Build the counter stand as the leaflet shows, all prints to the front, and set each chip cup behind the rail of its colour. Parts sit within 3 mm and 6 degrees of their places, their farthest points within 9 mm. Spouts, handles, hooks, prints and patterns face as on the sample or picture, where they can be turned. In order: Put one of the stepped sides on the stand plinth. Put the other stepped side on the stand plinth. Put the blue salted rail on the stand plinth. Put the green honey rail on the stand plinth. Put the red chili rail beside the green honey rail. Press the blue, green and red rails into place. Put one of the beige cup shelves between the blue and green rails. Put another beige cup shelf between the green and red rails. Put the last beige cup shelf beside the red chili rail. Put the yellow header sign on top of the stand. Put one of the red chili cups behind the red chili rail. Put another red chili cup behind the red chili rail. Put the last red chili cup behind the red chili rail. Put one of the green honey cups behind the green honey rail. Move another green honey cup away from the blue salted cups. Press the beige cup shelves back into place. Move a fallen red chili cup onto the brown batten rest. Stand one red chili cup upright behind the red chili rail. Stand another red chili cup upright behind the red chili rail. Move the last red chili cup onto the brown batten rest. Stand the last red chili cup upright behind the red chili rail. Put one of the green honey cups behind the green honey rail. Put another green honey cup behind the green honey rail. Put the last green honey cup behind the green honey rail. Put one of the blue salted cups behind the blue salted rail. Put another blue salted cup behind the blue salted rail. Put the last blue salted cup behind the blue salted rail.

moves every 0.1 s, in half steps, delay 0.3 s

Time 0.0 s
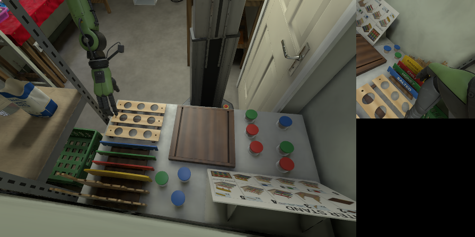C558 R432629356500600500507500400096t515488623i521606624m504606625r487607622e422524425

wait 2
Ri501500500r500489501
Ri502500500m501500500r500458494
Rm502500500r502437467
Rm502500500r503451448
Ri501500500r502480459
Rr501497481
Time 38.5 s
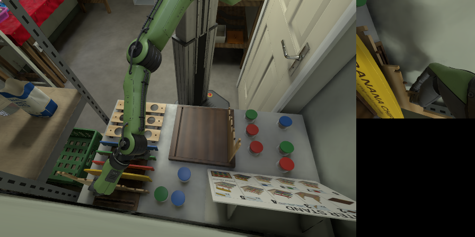C558 R422651283424564510487500401002t515535625i523552626m506553625r490540565e469588369

Ri497491496
Ri497490496r500500497
Rr500498498
Rr500497499
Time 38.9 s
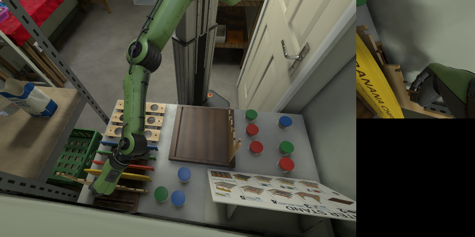C558 R422651283424564510487500401001t515538624i524554626m506554625r490540561e469588369

hold
hold
hold
hold
hold
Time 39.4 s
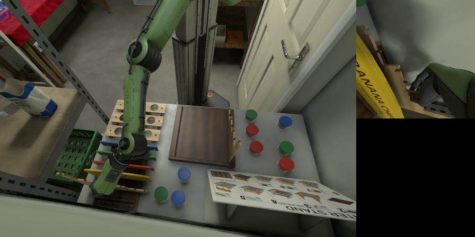C558 R422651283424564510487500401001t515538624i525553626m506554625r490537559e469588369

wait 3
R504492501500500502500
R506484501501500504500
R506476499501500506500
R508472499501500508500
R510470500499500508500
R514470500499498508500
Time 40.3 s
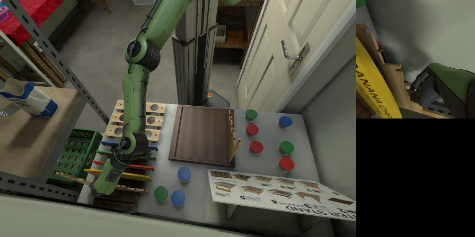C558 R423649283422562510487500401001t515538624i525553626m506554625r490537559e468587369

R526468502497498508500
R538462504495496507500
R552460506493494507500
R564460508493492507500
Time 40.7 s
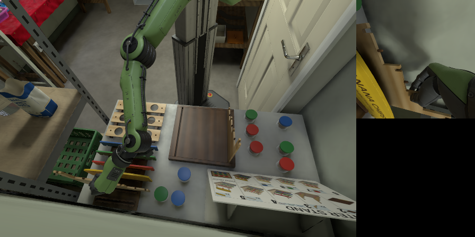C558 R426642283419558509488498401001t515538624i525553626m506554625r490537559e464584371

R573460510495488505500
R579460510497486506500
R583464515499482506500
R584468517501480506500
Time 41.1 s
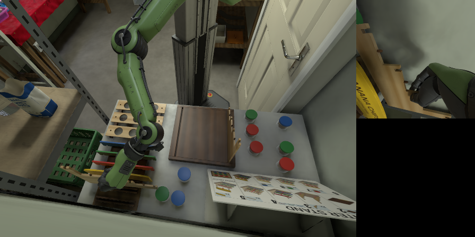C558 R438634284416554501494493400001t515538624i525553626m506554625r490537559e459578372

R586470520505478507500
R586474522509476507500
R581478525511474510500
R573482524511476508500
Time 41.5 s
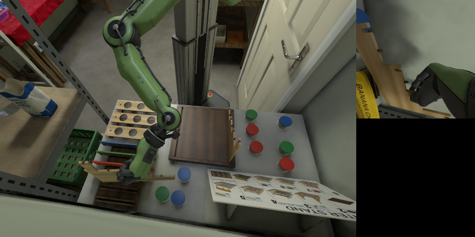C558 R456626287414550489509493401001t515538624i525553626m506554625r490537559e456571372

R554486519507482505500
R535492512506488503500
R517496505
R506500501502498500500
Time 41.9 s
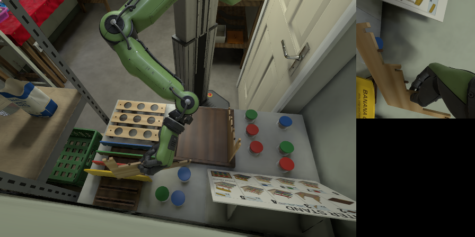C558 R470622291414546478525501403001t515538624i525553626m506554625r490537559e455568371

R502500500
hold
hold
B497500501
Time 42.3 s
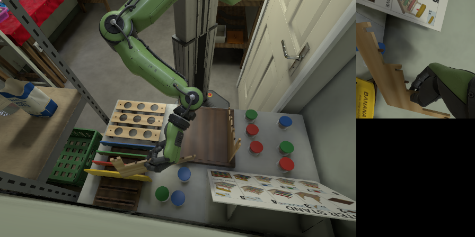C558 R473622292414546476528502404001t515538624i525553626m506554625r490537559e456568371

B489500503
B478500508
B466499515
B455499522
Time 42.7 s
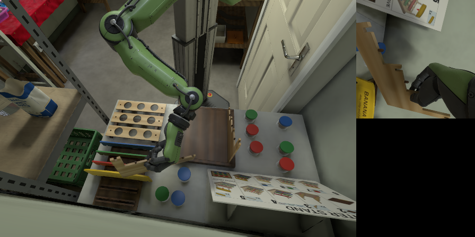C558 R472622292414546476528503404001t515538624i525553626m506554625r490537559e454569372

R499496504 B445498524
B438498524
B434498526
B433498525
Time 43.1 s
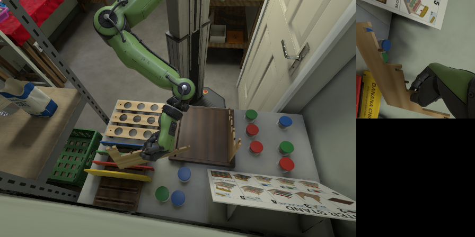C558 R467622303415546473532503405001t515538624i525553626m506554625r490537559e446569382

B432497525
B434498524
B439498520
B446498518
